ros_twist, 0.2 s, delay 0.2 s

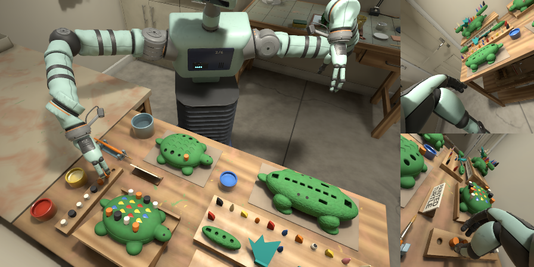R 617 -366 59, 7 4 -100, 87 49 8, 23, tips 12 21 105, 20 57 105, 5 57 105. L 411 358 207, 0 0 -100, -100 0 0, 81, tips 13 10 103, 18 -89 104, 3 -90 105. Base. Camera 1004 -112 632, -67 6 -74, 7 100 2

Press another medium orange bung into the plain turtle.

right_twist: {linear: {x: -0.004, y: 0.002, z: -0.046}, angular: {x: 0.00, y: 0.00, z: 0.00}}
right_gripper: {position: 0.013}
right_thumb: {thumb_x: 0.000, thumb_y: 0.015, thumb_z: 0.000}
right_index: {index_x: 0.000, index_y: -0.010, index_z: 0.000}
right_middle: {middle_x: 0.000, middle_y: -0.010, middle_z: 0.000}
left_twist: {linear: {x: 0.000, y: 0.000, z: 0.000}, angular: {x: 0.00, y: 0.00, z: 0.00}}
left_gripper: {position: 0.081}
left_thumb: {thumb_x: 0.000, thumb_y: 0.000, thumb_z: 0.000}
left_index: {index_x: 0.000, index_y: 0.000, index_z: 0.000}
left_middle: {middle_x: 0.000, middle_y: 0.000, middle_z: 0.000}
cmd_vel: {linear: {x: 0.000, y: 0.000}, angular: {z: 0.00}}
